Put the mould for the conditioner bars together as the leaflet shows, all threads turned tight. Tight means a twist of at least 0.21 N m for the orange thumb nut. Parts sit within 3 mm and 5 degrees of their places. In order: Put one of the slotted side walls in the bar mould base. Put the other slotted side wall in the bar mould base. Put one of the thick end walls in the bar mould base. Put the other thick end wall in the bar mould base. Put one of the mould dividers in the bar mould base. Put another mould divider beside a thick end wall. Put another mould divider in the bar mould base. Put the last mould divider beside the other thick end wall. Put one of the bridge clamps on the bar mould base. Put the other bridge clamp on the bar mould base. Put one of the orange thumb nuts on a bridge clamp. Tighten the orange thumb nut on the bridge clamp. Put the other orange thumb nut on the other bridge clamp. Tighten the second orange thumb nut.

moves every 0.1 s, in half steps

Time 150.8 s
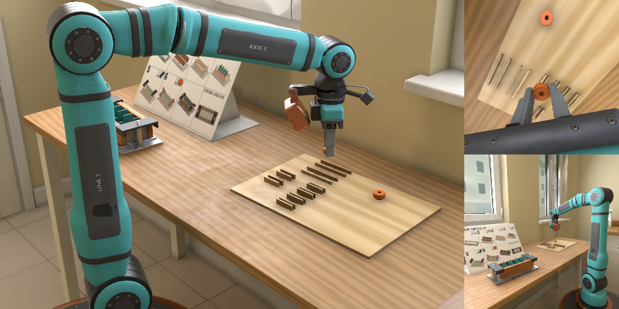C526 R551671592501600500500500400027

R382494566500464502500
R384494568500464502500
R384494568502464502500
R383496568502462502500
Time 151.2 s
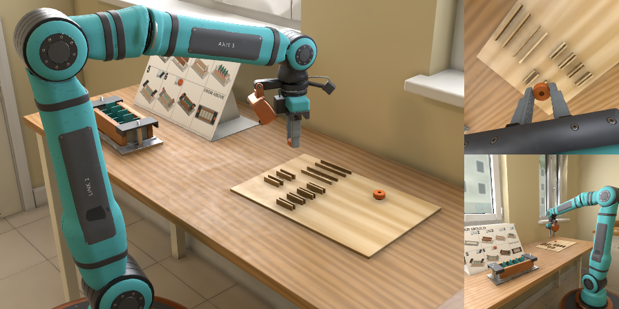C526 R531670604501600499522499402027

R383494566502462500500
R383496567502462501500
R383494568502464501500
R384494567501464503500
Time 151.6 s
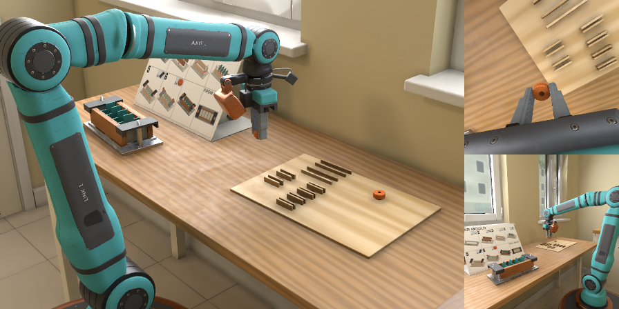C526 R511669616501600500543499410027

R382494566501464503500
R382494566501462503500
R384494567502462501500
R384494568502462501500
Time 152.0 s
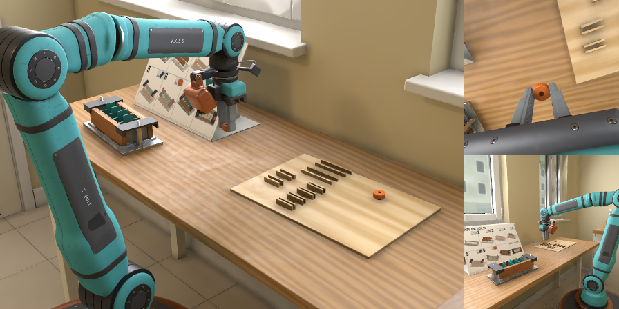C526 R490669627501600500562499422027

R383494568502464501500
R381494568500464503500
R382494568500462503500
R383494568501462501500
